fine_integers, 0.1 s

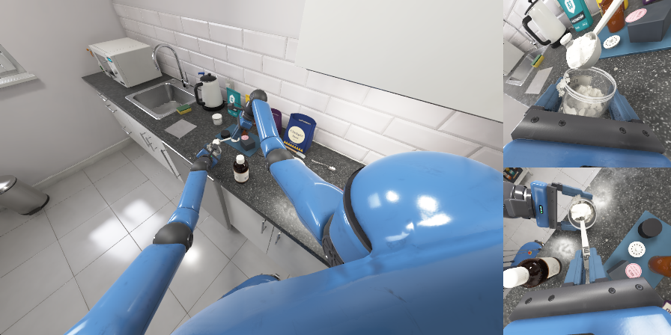R 731 -287 171, 19 47 -86, 93 -37 0, 13. L 781 -165 76, 79 -46 -41, -61 -46 -65, 77. Base. Head -29 50. Camera 98 -37 724, 56 -31 -77, -48 -88 0
73065,-28695,17069,-22943,-15575,-6315,1319,78132,-16519,7562,-19986,15448,-16232,7727,0,0,0,-4998,8724

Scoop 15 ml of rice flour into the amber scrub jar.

72550,-29866,16017,-21950,-14900,-7795,0,78124,-16527,7590,-19977,15443,-16233,6749,8,4,0,-4990,8722
